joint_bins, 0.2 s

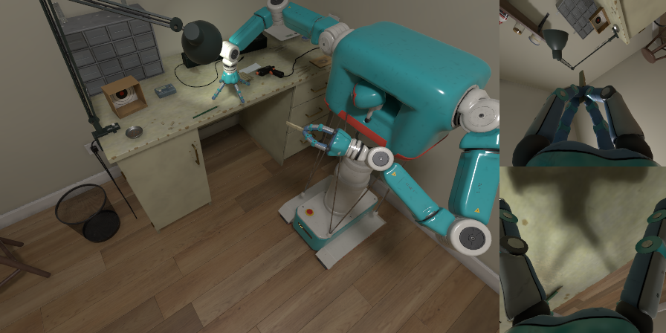R joints -2 95 -15 101 91 -70 -81, 326 -581 773, -1 -1 -100, 0 100 -1, 126, tips 0 -101 104, 100 0 105, 0 100 104, -100 0 105. L joints 39 39 -48 134 7 -28 50, 401 -14 994, 48 -87 7, -4 -10 -99, 3, tips 0 8 123, 5 0 122, 0 -9 123, -5 0 123. Torso joints 357. Camera 881 372 1540, -37 -52 -77, -82 57 1

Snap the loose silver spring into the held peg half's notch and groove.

128 128 128 128 128 128 128 255 128 126 125 128 128 128 128 128 128 128 128 128 128 128 128 128 128 128 128 0 128 128 128 128 128 127 128 128 127 128 128 127 128
